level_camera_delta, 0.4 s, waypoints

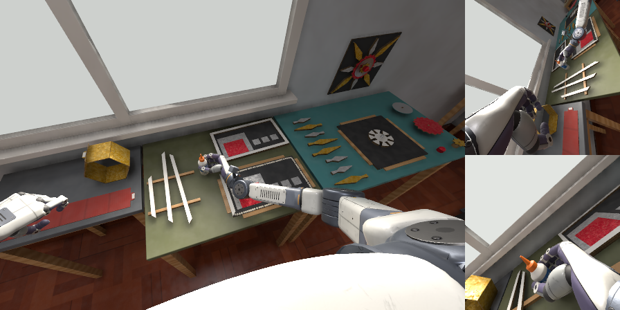R -126 657 481, -96 20 18, 18 -1 98, 30, tips 15 22 125, 21 66 125, 5 67 126, -12 68 121, -28 62 109. L -457 482 187, -12 91 41, -63 25 -74, 15, tips 17 -26 106, 17 -68 107, 7 -43 74, -9 -40 66, -21 -39 59. Base. Camera 724, 0 78 62, 100 0 0

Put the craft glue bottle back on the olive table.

R500502500500500500510t500494500i500506500m500506500r500506500l500506500 L501500501500500500501t501499500i500501500m500500499r500500500l500500500
